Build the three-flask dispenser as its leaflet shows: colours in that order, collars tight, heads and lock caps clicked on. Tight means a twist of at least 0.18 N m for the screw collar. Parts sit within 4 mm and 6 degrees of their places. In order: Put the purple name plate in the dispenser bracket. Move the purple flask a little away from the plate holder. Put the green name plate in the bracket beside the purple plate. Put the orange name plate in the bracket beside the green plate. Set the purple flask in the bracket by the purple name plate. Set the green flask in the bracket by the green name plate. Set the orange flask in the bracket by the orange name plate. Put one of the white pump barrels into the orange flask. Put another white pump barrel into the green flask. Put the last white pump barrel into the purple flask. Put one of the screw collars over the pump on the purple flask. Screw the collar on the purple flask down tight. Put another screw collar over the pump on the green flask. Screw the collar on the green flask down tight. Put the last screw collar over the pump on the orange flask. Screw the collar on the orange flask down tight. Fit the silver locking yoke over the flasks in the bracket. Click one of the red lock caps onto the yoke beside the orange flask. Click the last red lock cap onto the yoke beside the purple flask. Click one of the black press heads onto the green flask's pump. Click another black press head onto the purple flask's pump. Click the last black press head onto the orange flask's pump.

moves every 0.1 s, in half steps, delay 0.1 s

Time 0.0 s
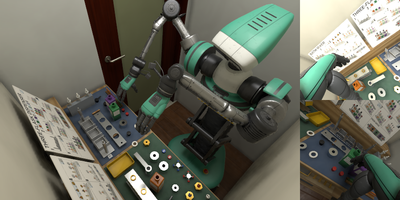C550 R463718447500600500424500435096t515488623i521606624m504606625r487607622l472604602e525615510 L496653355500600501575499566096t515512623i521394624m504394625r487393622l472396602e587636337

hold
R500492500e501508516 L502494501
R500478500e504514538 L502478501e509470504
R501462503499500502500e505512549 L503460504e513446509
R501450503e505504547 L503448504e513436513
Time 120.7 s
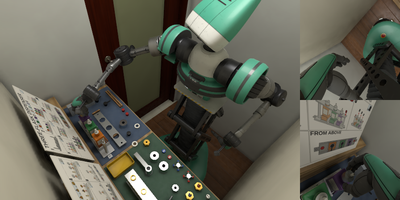C550 R400713409500600502400500506037t515521624i524572625m506573626r490541559l478541553e458664484 L600755392475556579436429530096t515512623i521394624m504394625r487393622l472396602e658683414

R500500500499392497500r500499503l501499503
R500498500498394499500m501499499
R500498500496398499500r500500502l500500502
R498498499496404499500r500500502
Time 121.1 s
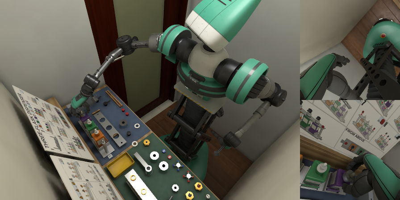C550 R401714409500600503419502441036t515521624i524572625m506572625r490540562l478540556e460658497 L600755392475556579436429530096t515512623i521394624m504394625r487393622l472396602e658683414

R497498501498410499500t500501500r500500502
R496498500498412499500t500503500i500497500m500498500r500500503l501499502
R496498499496412499500t500505500i500495500m500496500
R498500499498410499500t500505500i500495500m500496500r500500502
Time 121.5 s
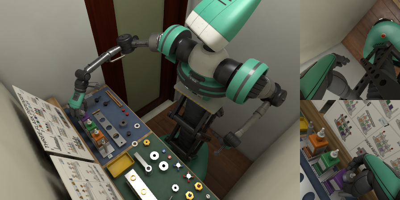C550 R400714409500600502472502404032t515523624i524570625m506570625r490540565l479539559e460659495 L600755392475556579436429530096t515512623i521394624m504394625r487393622l472396602e658683414

R501498498498424499500t500504500i500495500m500496500
R501498498498448499500t500499500i500499500m500496500e489502455
R500500500500494500500t500507498i499497499m500497499
R499500502502548501500t501519494i499492497m500493497r500500498l500501498
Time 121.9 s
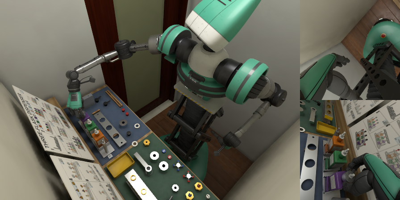C550 R400714408500600501507501400027t516525624i524567625m506566625r490540566l479539559e458660488 L600755392475556579436429530096t515512623i521394624m504394625r487393622l472396602e658683414

R501500503502580501500t502530489i498487496m499489495r500500497l501500497
R502500501499588502500t503530489i498486496m499487495l501500497
R502498501499588502500i498486496r500500497l501500497
R501498498500586500500i498485496m500486495r500500497
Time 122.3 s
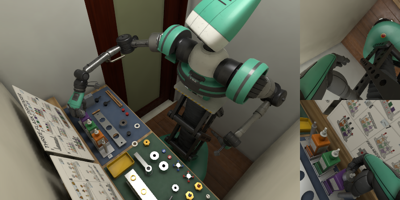C550 R400714409499600502448501414023t514528624i524566625m506567625r490540562l479539556e460657498 L601755392475556579436429530096t515512623i521394624m504394625r487393622l472396602e658683414

R501500498500586500500i498485495l500500498
R501500498500594500500r500500497l500500498
R500500500500602500500
R500500500502608501500t505528489m499486494r500501497l500501498
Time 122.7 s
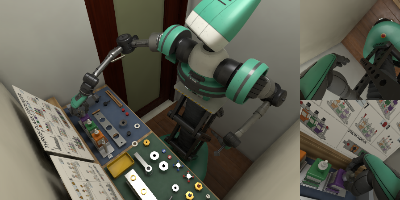C550 R401714409500600501406500466023t514528624i525565625m506567625r490540559l479539553e460659495 L600755392475556579436429530096t515512623i521394624m504394625r487393622l472396602e658683414

R498500499502610501500
R498500499502610501500
R500500500502610501500r499501499l500501499
R503498499503610499500
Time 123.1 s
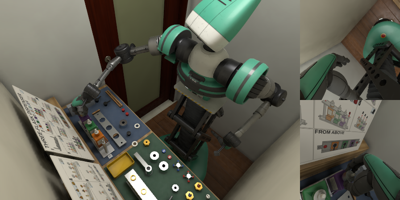C550 R400713409499600500415499553023t515528624i524565625m506566625r490541557l479541552e458666476 L600755392475556579436430530096t515512623i521394624m504394625r487393622l472396602e658683414

R503500499503610499500t505527491i497486496m500487495
R504500500503590499500t502513497i499493499m500494498e509494403
R504500500503560499500t499500500i501500500m499500500r501500500
R501498503501508498500t499499500i500501500m500501500
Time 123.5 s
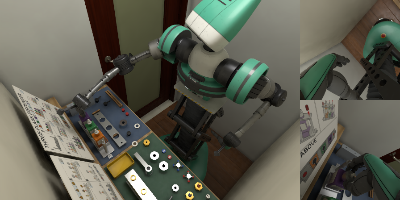C550 R400713408499600501454498589025t515527624i525566626m505567625r490542557l478541551e459667457 L600755392475556579436429530096t515512623i521394624m504394625r487393622l472396602e658683414

R501500503501452498500t500499500i500502500m500502500
R501500503500414500500t501499500i500502500m500502500l500499501
R502500501500398500500t500498500i500503500m500503500
R502500501501392498500t500495500i499504500m500504500r499499504l501498502e495482609
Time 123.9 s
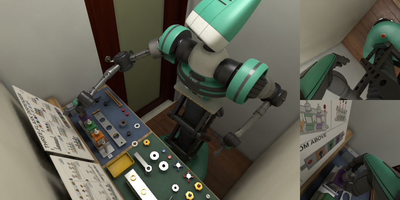C550 R400713409499600502411499546031t515524624i525569626m505570625r491542557l478540552e458667472 L600755392475556579436429530096t515512623i521394624m504394625r487393622l472396602e658683414

R502500501501390498500t500496500m501503500l501499505
R500500500499392497500t500498500m501501500
R500498500499392497500r500500505l500500503
R500498500498394499500l500500502
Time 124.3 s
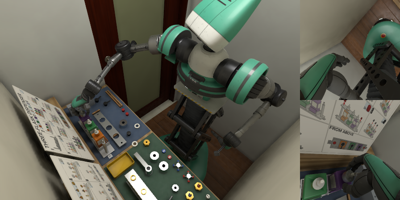C550 R400714409500600503402501478036t515521624i524572626m506572625r490541562l479539557e459662492 L600755392475556579436429530096t515512623i521394624m504394625r487393622l472396602e658683414

R500498500496398499500r500500504l500500502
R500498500496402499500
R496496499496408499500l500500502
R496498500498412499500t500502500i500497500m500498500e494496487
